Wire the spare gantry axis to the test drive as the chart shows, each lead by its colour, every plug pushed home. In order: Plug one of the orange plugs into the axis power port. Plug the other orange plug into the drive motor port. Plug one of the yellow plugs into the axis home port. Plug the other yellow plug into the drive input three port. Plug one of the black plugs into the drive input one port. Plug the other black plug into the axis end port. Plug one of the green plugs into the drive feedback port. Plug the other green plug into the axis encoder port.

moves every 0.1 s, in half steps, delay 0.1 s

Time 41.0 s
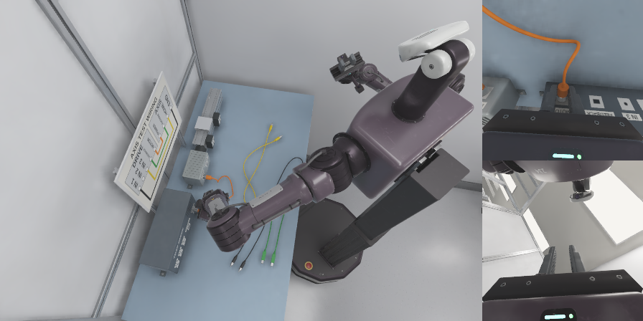C563 R582688435472417452585455527024e673748418 L444817348455589510480500402020e487692298

L483494506
L478492507
L476492508
L476492508
L485494505
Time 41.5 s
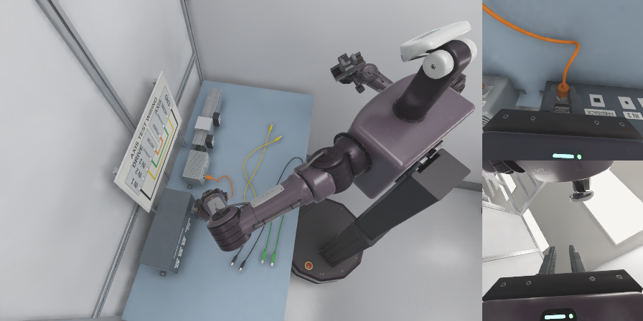C563 R582688435472417452585456527024e673748418 L443816349456589509479500402020e487692299

L495496502
L506498500
hold
L508498501
hold
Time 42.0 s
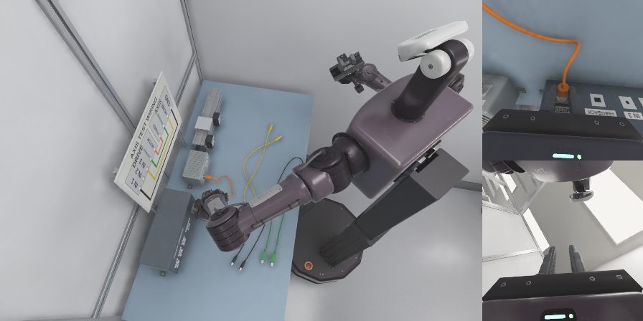C563 R581688435472417452585455527024e673748418 L443817349454588510480500402020e487692298

hold
L506498500500502500514
hold
hold
hold
L508498501501500498500
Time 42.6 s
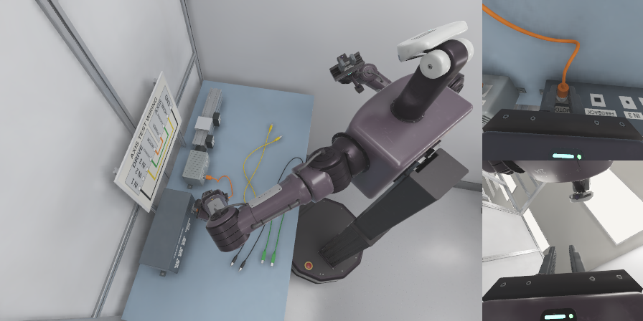C563 R582688435472417452585455527024e673748418 L443817349454588510479500402027e487692298

hold
L507486498
L517466496
L534450506500506500491
L554442527499514502500
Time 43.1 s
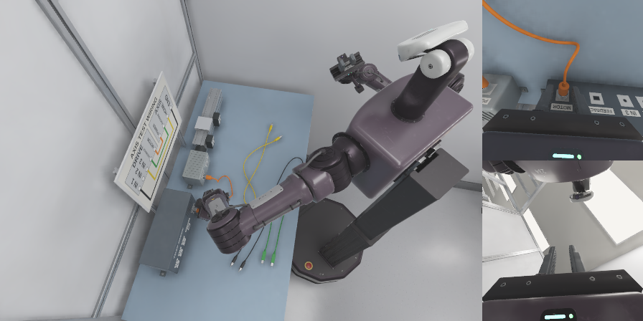C563 R582688435472417452585455527024e673748418 L446812349454588511479501402034e489688294

L562452551499524502500
L562478574500532500500
L561498587500536500500
L560502591500538500500
L560502591502538501500
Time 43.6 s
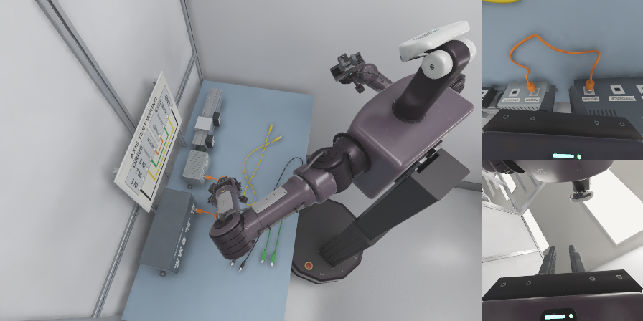C563 R582688435472417452585455527024e673748418 L462805366458588522453500412025e488689296

L563502588502536501500e479522544
L564500586499536502500
L563498590501538503500
L565502588502538501500
L563502588500538500500
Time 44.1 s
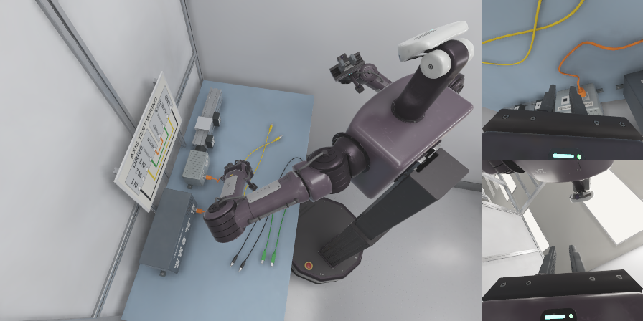C563 R582688435472417452585455527024e673749418 L479805391468587536425500434025e484696308

L561502587500538500500
L561500587502538501500e488522566
L564500586500538500500e490520571
L562500585500536500500e495520575
L564500586502536501500e499520577
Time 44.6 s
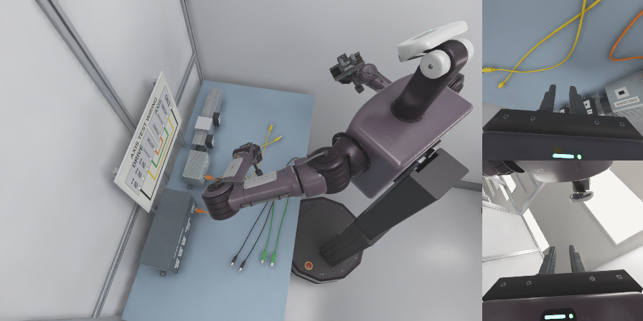C563 R582688435472417452585455527024e673748418 L496806415483587545406500465025e481703327

L564500586502538501500e503518578
L565502584500538500500e508518580
L564500586500538500500e512514581
L563500583500538500500e518512584
L563500583503536499500e522510583
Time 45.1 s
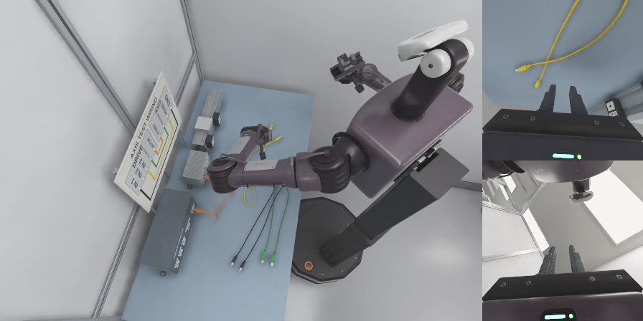C563 R582688435472417452585455527024e673748418 L513807439500587549400500500025e484707349

L562506581503536499500
L557516575500534500500
L544526555500526500500
L522536526
L507530505502504501500
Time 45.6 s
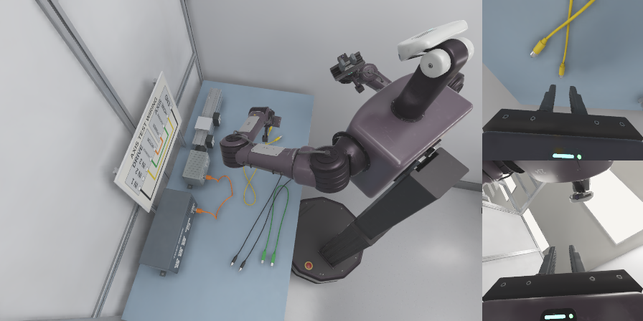C563 R582688435472417452586456527024e673749417 L527812459515587547404500529025e493712366

hold
L499500497
hold
hold
L501520498
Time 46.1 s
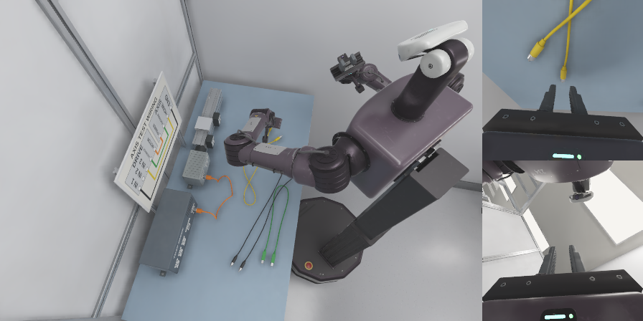C563 R582688435472417452585455527024e673749417 L527815459515587548405500530025e493713367

L499542497e518518513
L500546496
L501538496
L500522496
hold
